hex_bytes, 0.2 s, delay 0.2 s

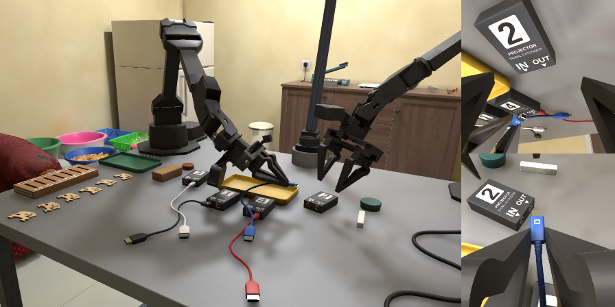R 116 281 709, 76 59 -29, -27 -12 -95, 10. L 214 275 710, -48 87 -15, 30 0 -95, 66. Camera 1122, 0 29 96, 100 -1 0

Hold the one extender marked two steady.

800800801800800800ED38667A77F76D07D760700C
